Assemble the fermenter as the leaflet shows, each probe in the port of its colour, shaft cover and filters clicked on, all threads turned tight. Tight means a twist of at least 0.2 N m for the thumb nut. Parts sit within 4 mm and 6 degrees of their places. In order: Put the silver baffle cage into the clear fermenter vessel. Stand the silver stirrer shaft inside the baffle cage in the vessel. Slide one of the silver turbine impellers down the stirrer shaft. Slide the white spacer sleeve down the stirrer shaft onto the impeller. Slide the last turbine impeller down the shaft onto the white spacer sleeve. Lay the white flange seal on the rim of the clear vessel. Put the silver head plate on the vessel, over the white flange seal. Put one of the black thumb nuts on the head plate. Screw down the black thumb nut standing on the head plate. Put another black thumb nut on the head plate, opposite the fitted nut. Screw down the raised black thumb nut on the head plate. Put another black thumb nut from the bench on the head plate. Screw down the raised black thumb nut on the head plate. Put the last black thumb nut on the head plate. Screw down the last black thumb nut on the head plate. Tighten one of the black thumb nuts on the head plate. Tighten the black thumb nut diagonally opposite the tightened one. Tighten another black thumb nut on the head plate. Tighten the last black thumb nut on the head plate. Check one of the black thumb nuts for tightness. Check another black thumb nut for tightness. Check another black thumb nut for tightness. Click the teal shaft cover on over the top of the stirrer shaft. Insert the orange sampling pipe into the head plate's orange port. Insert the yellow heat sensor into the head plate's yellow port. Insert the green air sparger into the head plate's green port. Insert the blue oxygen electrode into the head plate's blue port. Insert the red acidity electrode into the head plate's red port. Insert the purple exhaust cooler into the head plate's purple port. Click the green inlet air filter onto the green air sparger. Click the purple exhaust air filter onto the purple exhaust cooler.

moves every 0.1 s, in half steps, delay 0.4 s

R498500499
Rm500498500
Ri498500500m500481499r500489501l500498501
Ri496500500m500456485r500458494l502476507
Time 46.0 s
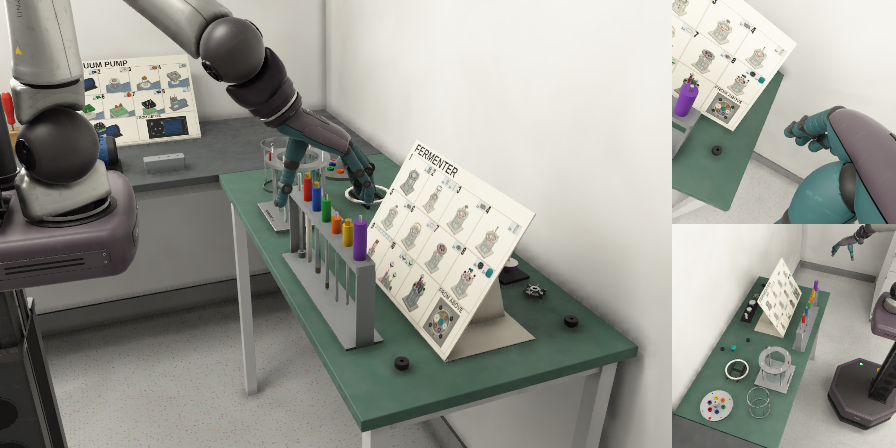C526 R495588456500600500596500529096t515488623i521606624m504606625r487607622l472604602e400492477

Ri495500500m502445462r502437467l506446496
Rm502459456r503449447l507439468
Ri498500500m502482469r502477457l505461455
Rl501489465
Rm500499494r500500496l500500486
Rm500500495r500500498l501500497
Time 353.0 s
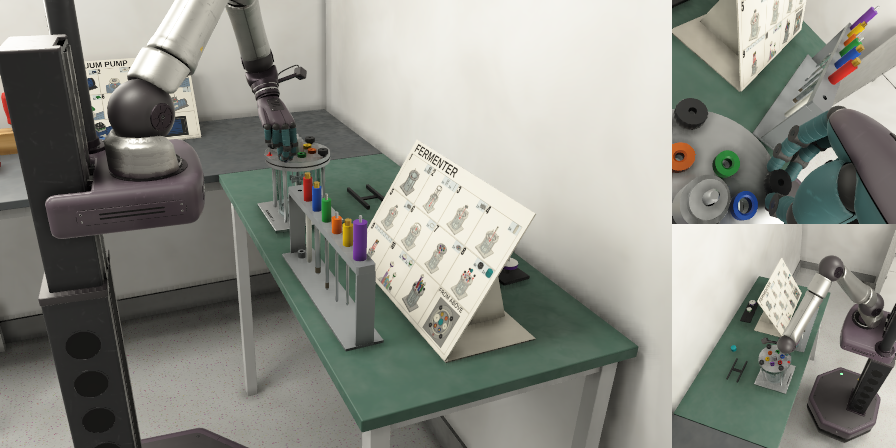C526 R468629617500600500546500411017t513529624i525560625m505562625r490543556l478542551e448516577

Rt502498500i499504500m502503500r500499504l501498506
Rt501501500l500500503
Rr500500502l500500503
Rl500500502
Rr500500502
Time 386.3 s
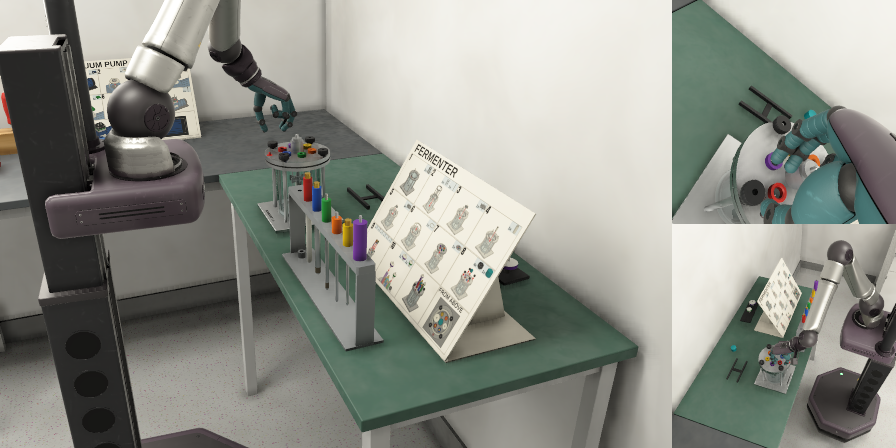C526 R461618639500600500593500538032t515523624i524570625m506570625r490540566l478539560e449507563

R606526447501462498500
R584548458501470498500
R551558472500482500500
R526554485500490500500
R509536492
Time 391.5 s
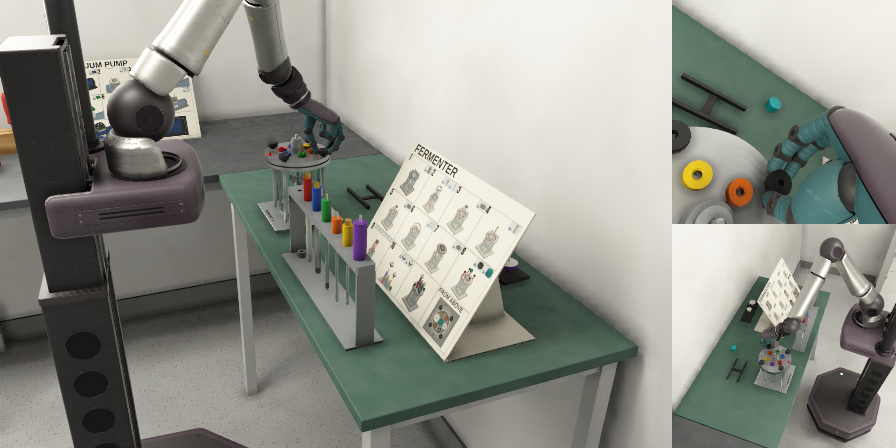C526 R491629626500600500598500519016t516530624i524560625m506562625r490542556l478542551e462512557

hold
R498500496500504500500
R498500496500522500500
R498500496500538500500
R498500496500538500500
hold
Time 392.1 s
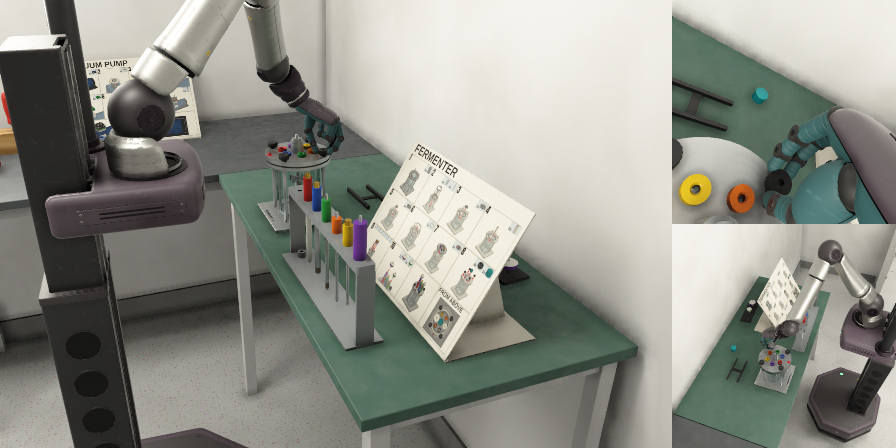C526 R491629626500600500600500508016t515530624i524560625m506562625r490542556l478542551e461513559

hold
hold
hold
hold
Rt501520494i498492497m500490496
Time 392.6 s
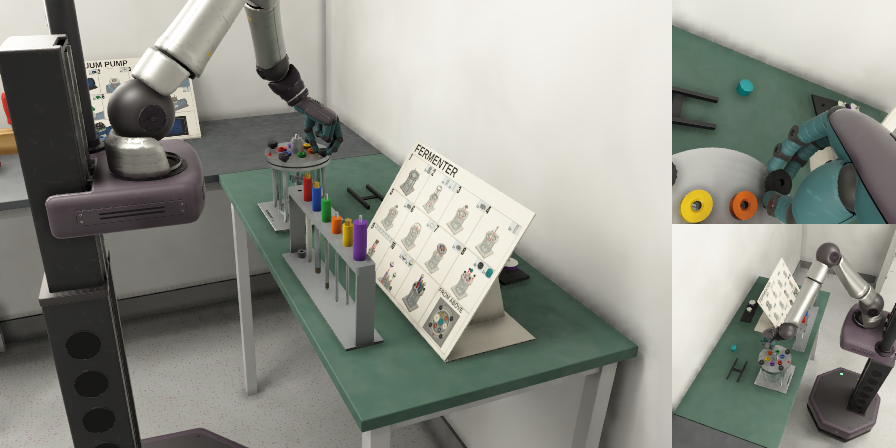C526 R491629626500600500600500491016t515530624i524560625m506563625r490542556l478542551e461515563

Rt501500500i500499500m500499500
R498500496t500498500i500502500m500502500
Rt500496500i500504500m500504500
Rt500494500i500508500m500508500r500499502l500499501
Rt500494500i500509500m500507500r500497503l500499504
Rt500497500i499506500m500503500r500498506l500499503
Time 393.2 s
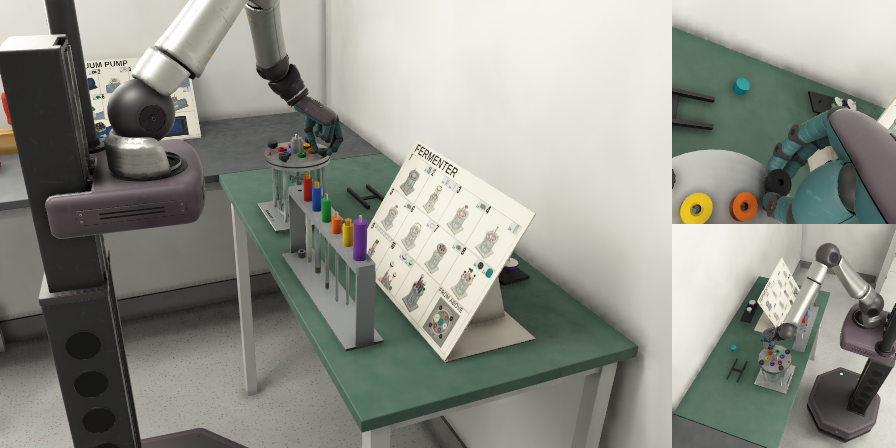C526 R491629626500600500599500489019t515528624i525561625m506564626r490542556l478542551e462515563

Ri499502500r500499504l501499505
Rt500501500r500500503l500500503
Rr500500502l500500503
Rr500500502l500500502
Rr500500502
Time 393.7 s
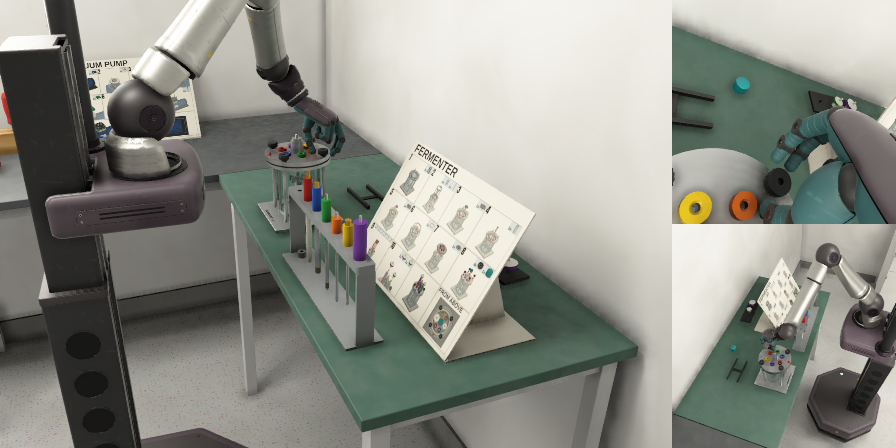C526 R491629626500600500599500489034t515522624i524571625m506571626r490540561l478540554e462515563

Rr500500502
Rr500500502l501500501
hold
R500498497500488500500l501499501
R500498497500464500500
R500498497500442500500
R498496496500428500500
R497496497500422500500
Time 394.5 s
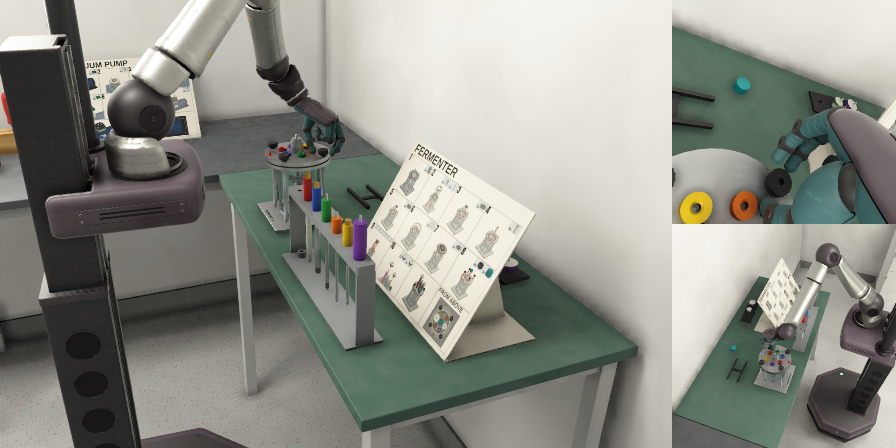C526 R491629626500600500599500489033t515523624i524571625m506571626r490540566l479540559e462515563

R497496497500420500500
R497498497500418500500
R497498495502418501500
R498496496503432500500t500505500i500496500m500494499
R497498495503456500500
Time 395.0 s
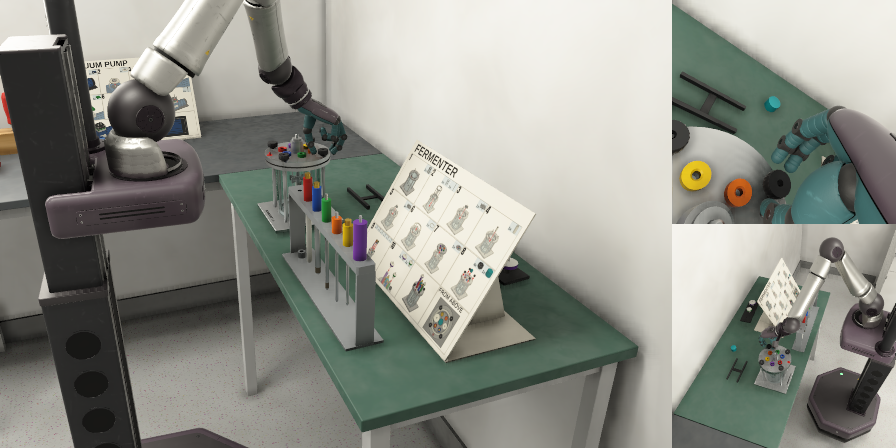C526 R492629626500600500596500529033t515523624i524571625m506571626r490540566l479539560e462512557

Ri500496500m500495500
Rt500504500i500495500m500496500
R498498499t500504500m500496500
R498498499500498500500t500499500i500495500m500499500
Ri500495500
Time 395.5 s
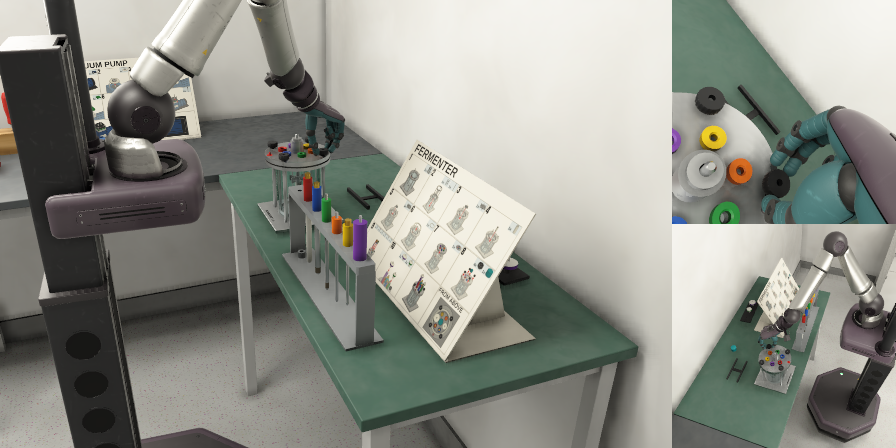C526 R491629626500600500574500567025t515527624i524567625m506565625r490540566l479539560e463510548

Rt500502500i499500500m500499500
Rt501518495i499494498m500492497r500501499l500500499
Rt503529490i498488495m499487494r500500497l500500497
Rt503528490i498487495m499486494
Rt502527490i497486495r500500497l501500497
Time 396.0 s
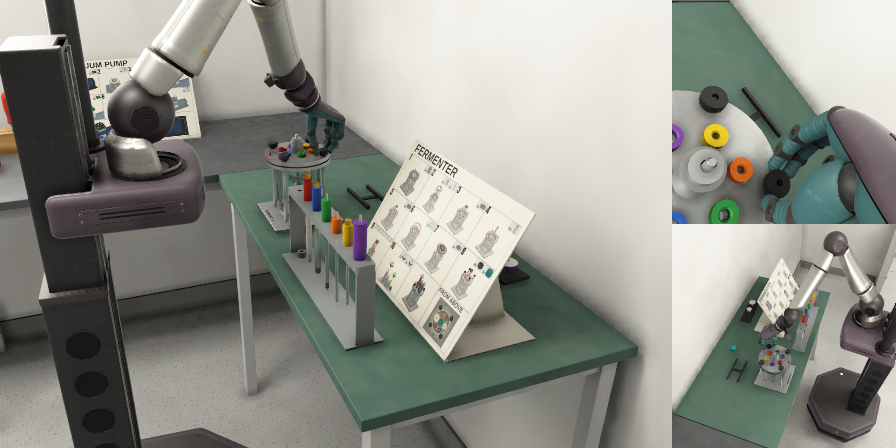C526 R491629626500600500572500569021t515527625i524562626m506564626r490540566l479539560e463510548

R500498497r500500497l501501497
Ri498487495r500500497
R500500497r500500497l500500498
Rr500500497l500500498
hold
hold
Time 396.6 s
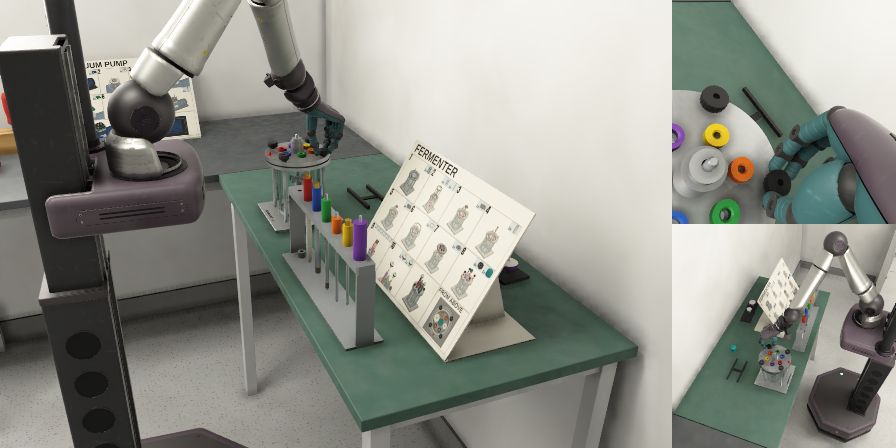C526 R491629626500600500572500569017t515530624i523561625m505562625r490540562l479539556e463510548

Rr499501499l500501499
hold
Rt502529488m500486494l500501499
Rt503533486i497485494m500485493r500501499l500501499
Rt503536484i497483494m500483492
R500500497t504538482i497482493m499482491r500502499
Rm499482491
hold
R500500497500504500500
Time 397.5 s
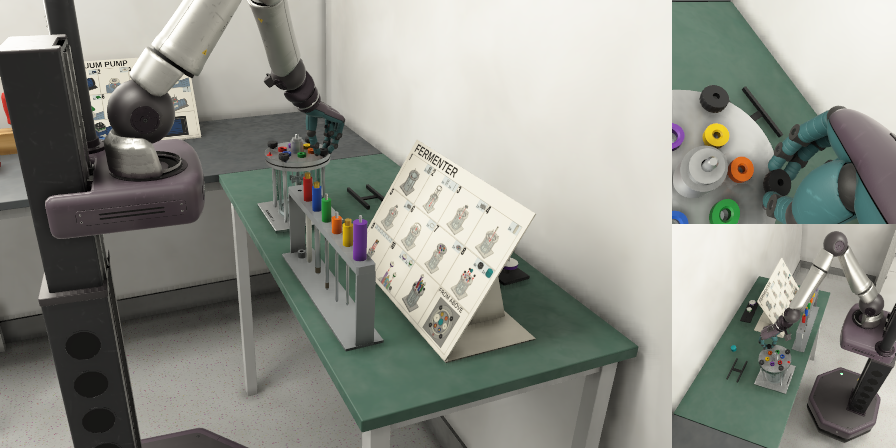C526 R491629626500600500572500569017t515530624i524561625m506562625r490541557l478541552e463510548

R500500497500526500500
R500500497500550500500
R500500497500570500500
R500500497500580500500
R500500497500584500500
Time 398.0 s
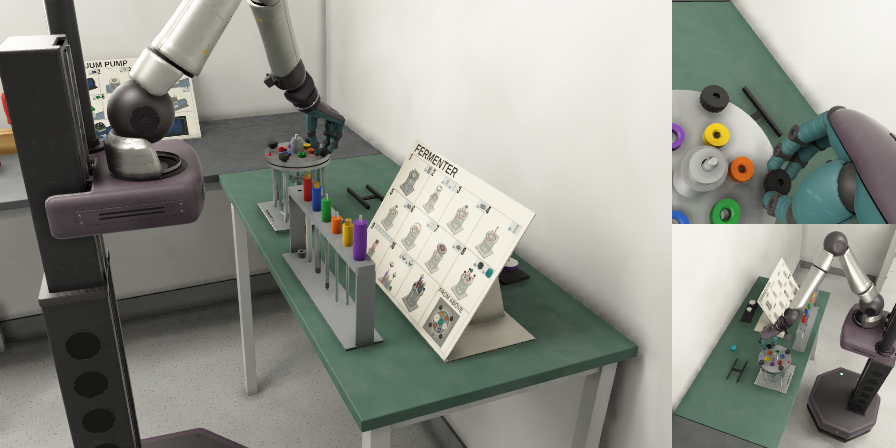C526 R491629626500600500573500568016t515530624i525561625m505562625r490542556l478542551e463510548

R500500497498582499500
R500500497498560499500
R498500496498536499500
hold
hold
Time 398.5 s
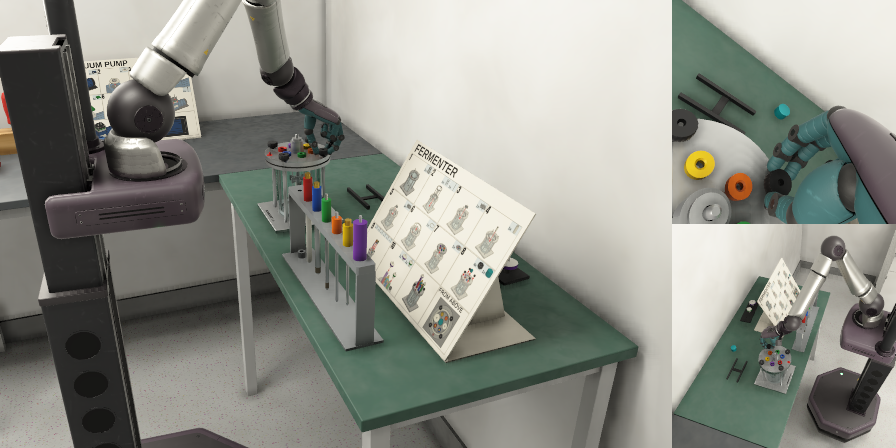C526 R491629626500600501596500529016t514530624i525560625m505562625r490543556l478542551e462511555

hold
hold
R500500497500522500500
R500500497500540500500
R498500496500540500500
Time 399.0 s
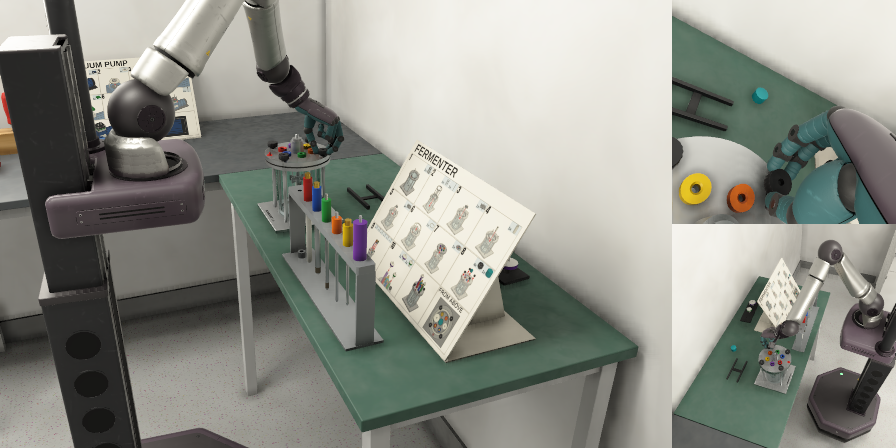C526 R491629626500600500600500508016t513530624i525560625m506562625r490543556l478542551e461513560

Rt507537482
R498500496
hold
hold
hold
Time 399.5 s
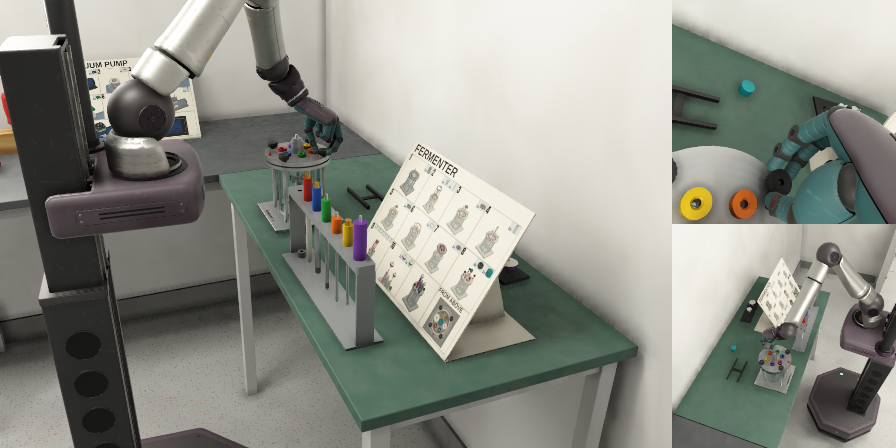C526 R491629626500600500600500492016t513530624i525560625m506562625r490543556l478542551e461515562

Rt504526491i497488496m500488495
Rt501506498i499497499m500497499
Rt500498500i500501500m500501500
Rt500497500i500503500m500503500
Rt500494500i500507500m500506500r500500501l500500501
Rt501493500i500509500m500509500r500499502
Rt501496500i499507500m500505500r500498506l501498505
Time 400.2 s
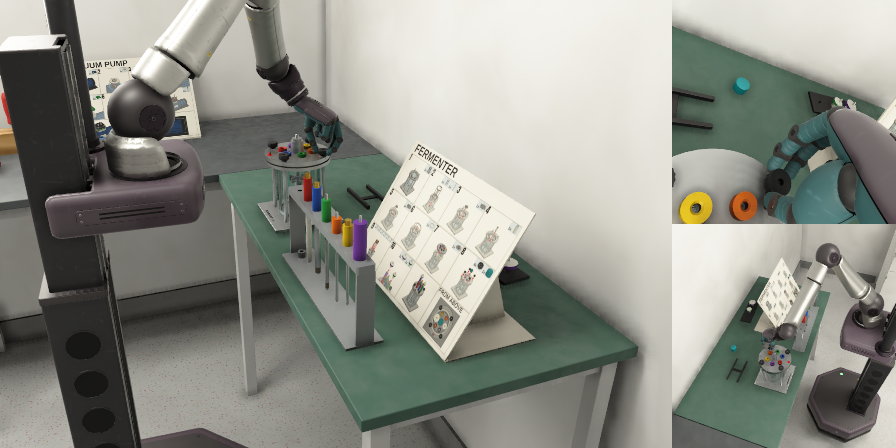C526 R491629626500600500599500489018t514529624i525561625m506563625r490543556l478542551e461515563

Ri499503500r500499504l500499503
Rt500501500i499500500l501497504
Rr500500502l501498503
hold
Rm501500500r500500502
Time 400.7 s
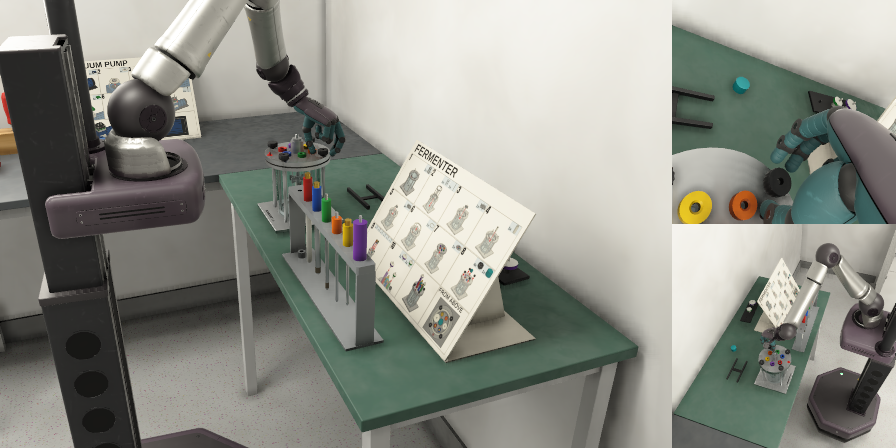C526 R491629626500600500599500489034t515522624i524571625m506571625r490541560l478540554e461515563

Rr500500502l500501501
Rr500500502
Rr500500502l500501501
R500498497500494500500l500500501
R500498497500472500500
R500498497500448500500
R500496497500430500500
R498496496502422501500
R498496496502420501500
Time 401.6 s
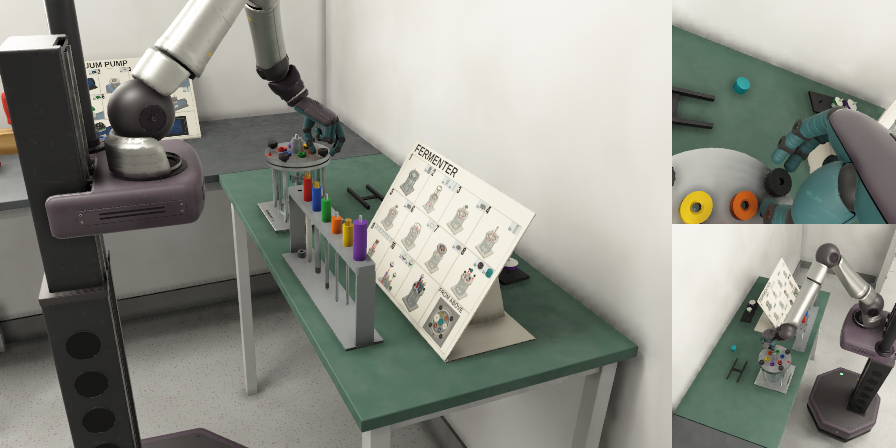C526 R491629626500600500599500490033t515523624i524570625m507571625r490541565l479539559e461515563

R497496497503420500500
R497496497501420498500
R495496496501426498500t500504500i500495500m500495500
R497498495500448500500
Rt500504500i500495500m500495500
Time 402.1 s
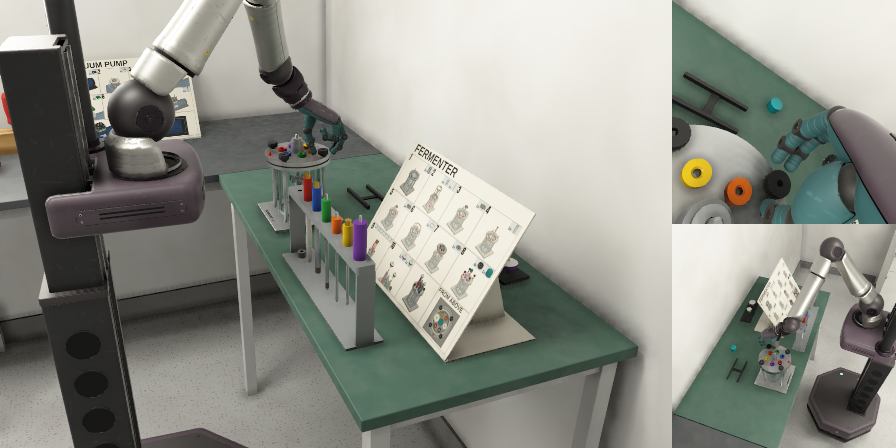C526 R492629626500600500595500531033t515523624i524570625m507571625r490541566l479539559e462512555

Rt500504500i500495500m500495500
Rt500504500i500495500m500495500
Rt500499500i500495500m500495500
Rt501509498i499496499m499495498
Rt502524492i498490496m499489495r500500498l500501498
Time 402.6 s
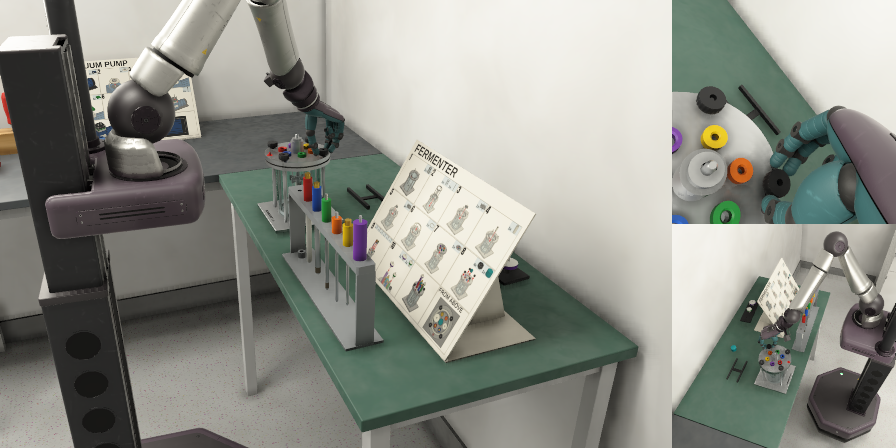C526 R491629626500600500574500568024t515526624i524566625m507566625r490541566l479539559e463510548

Rt504537484i497484493m499484491r500500497l501500497
Rt504537483i497482493m499483491l501501497
Rt505537483i497481493m499482491r500500497l501501497
Rr500500497
Rl500500498e508504496
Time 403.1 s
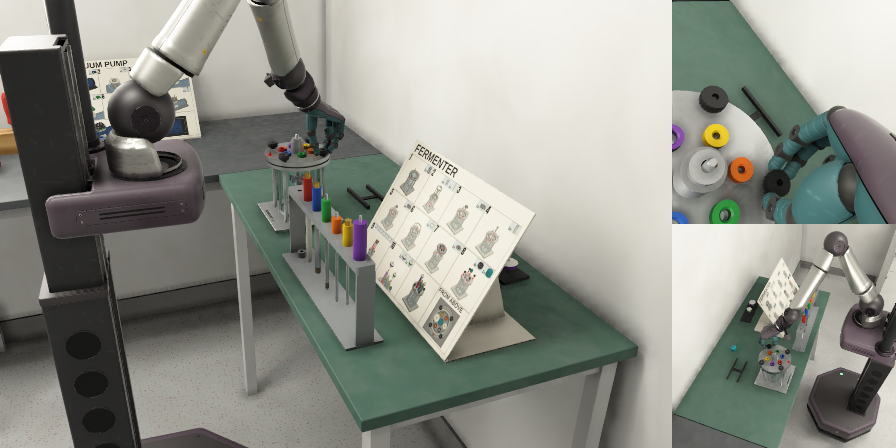C526 R491629626500600500573500569018t515529624i524562625m506562625r490541565l478539558e463510548

R498500499t504537483r500500497l500500498
hold
Rr500501497l500501498
hold
hold
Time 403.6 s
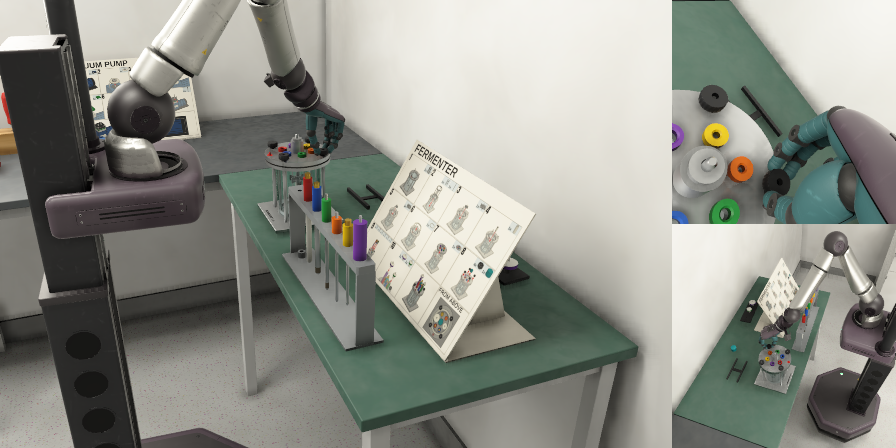C526 R491629626500600500573500569017t515530624i524561625m506562625r490541560l479540554e463510548

R498500499500524500500r499501499l500501499
R500500497500550500500
R500500497500570500500
R500500497500580500500
R500500497500584500500
R500500497500582500500
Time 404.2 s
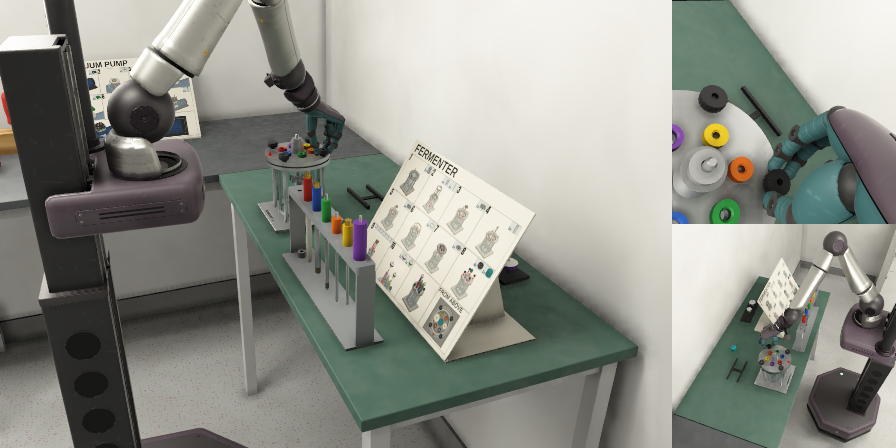C526 R491629626500600500574500567017t515530624i524561625m507562625r490542557l478541552e464510548

R498500496498560499500
R498500496498536499500
hold
hold
hold
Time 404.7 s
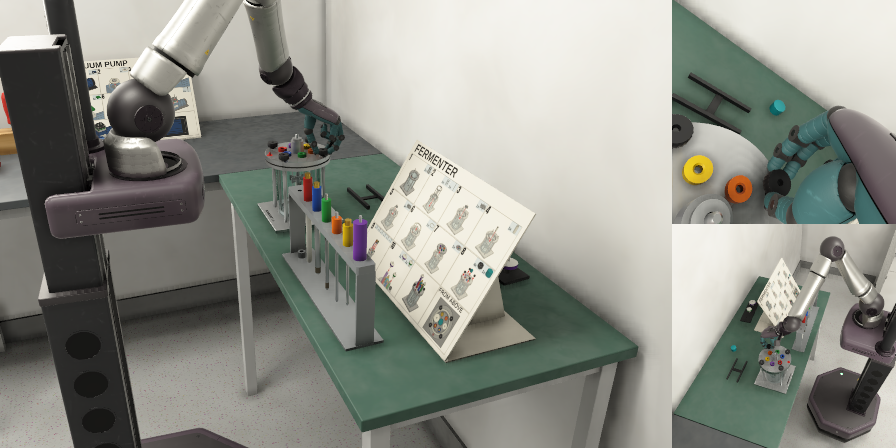C526 R491629626500600500597500523017t514530624i524560625m507562625r490542557l478542551e462512556

Rt507537482i496482492r500501499
R500500497500504500500
R500500497500522500500
R498500499500538500500
R498500499500538500500
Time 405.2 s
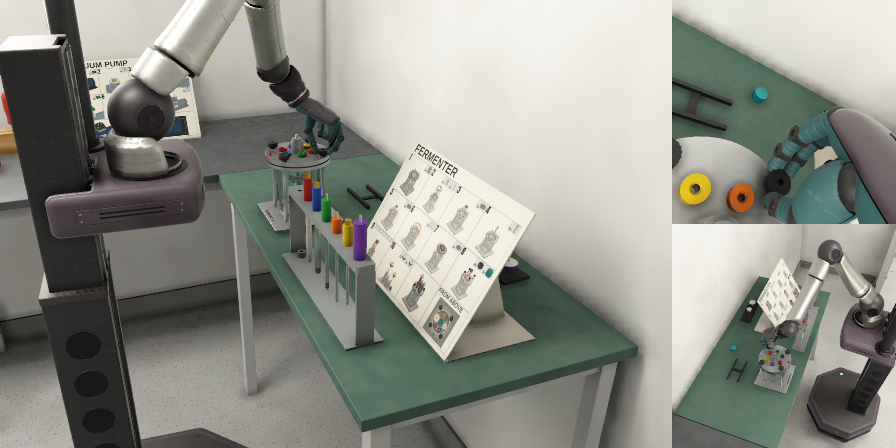C526 R491629626500600500600500508016t514530624i524560625m507562625r490542557l478542551e462513559

hold
hold
hold
hold
hold
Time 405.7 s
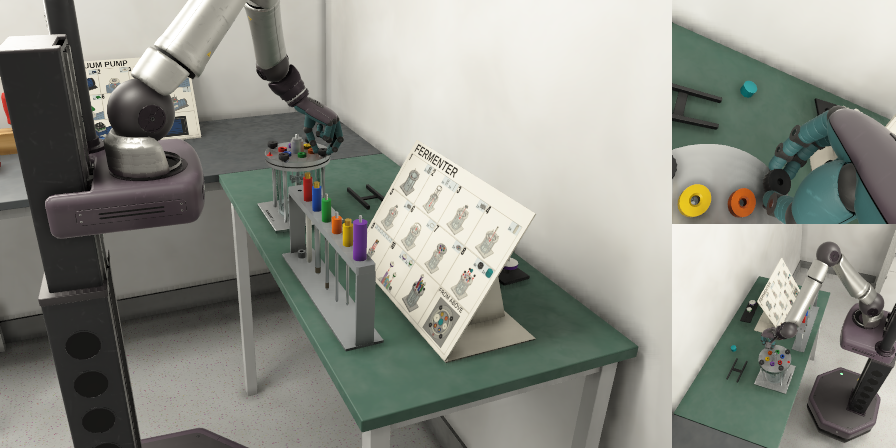C526 R491629626500600500600500494017t515530624i523561625m506562625r490543556l478542551e462515562

Rt502520494i499490497m499491497
Rt501500500i500499500m500499500
Rt500498500i500502500m500502500
Rt500496500i499504500m501504500
Rt500494500i500508500m500508500r500499502l500499501
Rt500494500i500508500m500508500r500500504l500500503
Rt500497500i500505500m500504500r500499503l500499504
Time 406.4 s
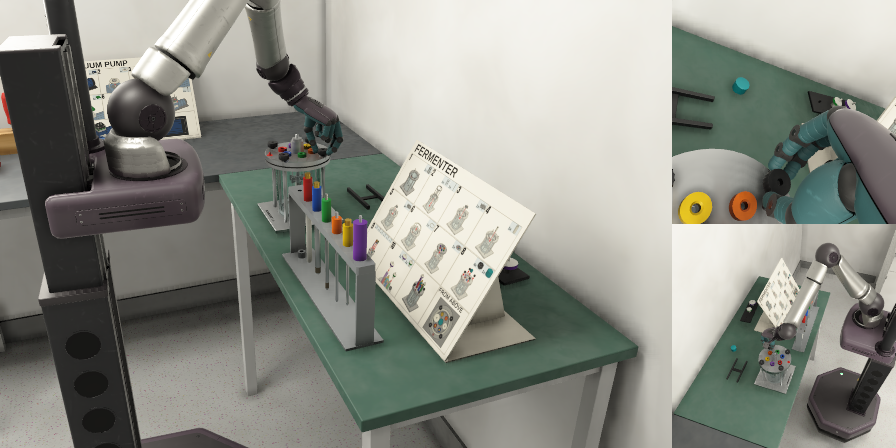C526 R491629626500600500599500489019t516528624i524562626m506563626r490543556l478542551e462515563

Ri500501500r500498506
Rt500501500m500499500r500498505l501497504
Rr500499505l501498503
Rr500500502l501499503
Rr500500502
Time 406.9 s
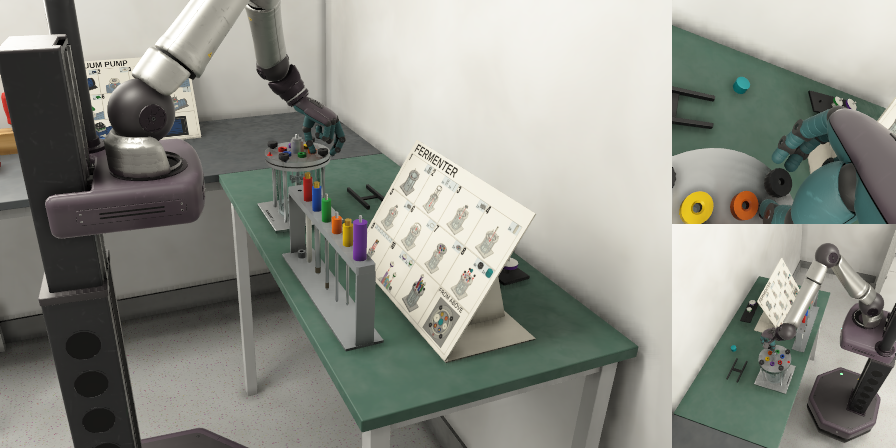C526 R491629626500600500599500489034t515522624i523571626m506571625r490542560l478541555e462515563

hold
Rl500500501
hold
R500498497500486500500
R500498497500464500500
R500498497500442500500
R498496496501428498500
R497496497503422500500
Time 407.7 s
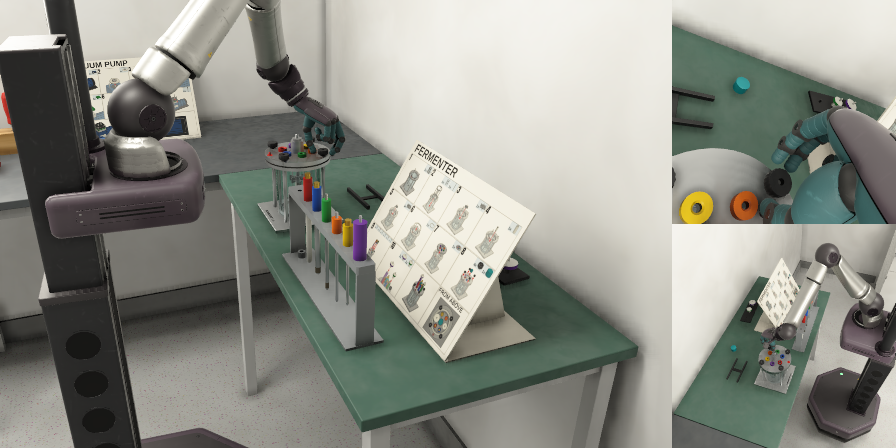C526 R491629626500600500599500489033t515523624i523570626m506571625r490540566l478539559e462515563

R495496496502420501500
R495496496502418501500
R495498496500418500500
R498496496501432498500t500504500i500494500m500495500
R498498496500456500500
